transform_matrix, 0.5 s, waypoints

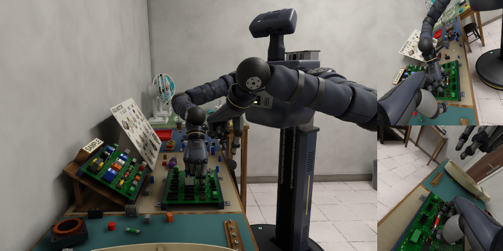R 520 154 47, 0 0 -100, 48 88 0, 20, tips 15 23 124, 15 72 125, 6 45 65, -10 42 58, -22 41 53. L 508 281 193, 0 0 -100, -1 100 0, 15, tips 14 -26 124, 15 -68 126, 6 -43 74, -10 -40 66, -21 -39 59. Base. Camera 906 815 401, -45 -87 -21, -88 47 -3
right matrix: -0.875 0.483 0.003 0.520 0.483 0.875 0.000 0.154 -0.003 0.002 -1.000 0.047; gripper: 0.020; thumb: 0.015 0.023 0.124; index: 0.015 0.072 0.125; middle: 0.006 0.045 0.065; ring: -0.010 0.042 0.058; little: -0.022 0.041 0.053
left matrix: -1.000 -0.006 0.001 0.508 -0.006 1.000 0.000 0.281 -0.001 0.000 -1.000 0.193; gripper: 0.015; thumb: 0.014 -0.026 0.124; index: 0.015 -0.068 0.126; middle: 0.006 -0.043 0.074; ring: -0.010 -0.040 0.066; little: -0.021 -0.039 0.059
base: 0.000 0.000 0.000

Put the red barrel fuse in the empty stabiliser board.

right matrix: -0.877 0.480 -0.005 0.520 0.480 0.877 -0.005 0.154 0.002 -0.007 -1.000 0.047; gripper: 0.025; thumb: 0.015 0.020 0.124; index: 0.015 0.075 0.125; middle: 0.006 0.044 0.067; ring: -0.010 0.041 0.058; little: -0.022 0.040 0.053
left thumb: 0.014 -0.025 0.124; index: 0.015 -0.066 0.126; ring: -0.010 -0.041 0.065; little: -0.021 -0.040 0.059
base: 0.000 0.000 -0.001
